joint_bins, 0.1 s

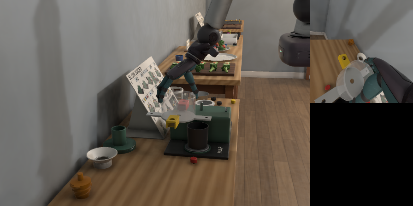R joints -26 46 1 112 -7 -15 2, 494 244 227, 1 0 -100, 86 51 0, 96, tips 15 -16 121, 22 115 119, 4 113 123, -12 108 121, -28 104 102. Torso joints 840. Base. Camera 275 1449 603, 23 -92 -30, -97 -24 -3

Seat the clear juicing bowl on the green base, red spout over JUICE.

145 124 134 137 115 125 128 255 128 128 128 128 127 128 128 128 128 128 128 128 128 128 128 128 128 128 128
